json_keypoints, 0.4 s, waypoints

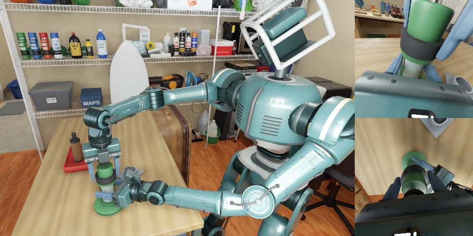R 599 -217 138, 0 -1 -100, -98 18 0, 69. L 607 -225 71, 60 -77 -20, -79 -62 0, 55. Base. Camera 745 405 628, -53 -74 -42, -82 57 2
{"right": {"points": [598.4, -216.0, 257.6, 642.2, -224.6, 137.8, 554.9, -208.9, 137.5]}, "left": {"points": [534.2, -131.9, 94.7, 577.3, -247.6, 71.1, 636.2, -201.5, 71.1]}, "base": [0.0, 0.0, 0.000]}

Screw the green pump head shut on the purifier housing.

{"right": {"points": [598.9, -216.4, 259.7, 650.2, -227.8, 139.8, 547.9, -206.5, 139.6]}, "left": {"points": [531.0, -133.6, 94.8, 568.0, -255.3, 70.3, 643.4, -193.0, 70.1]}, "base": [-0.2, -0.1, 0.000]}
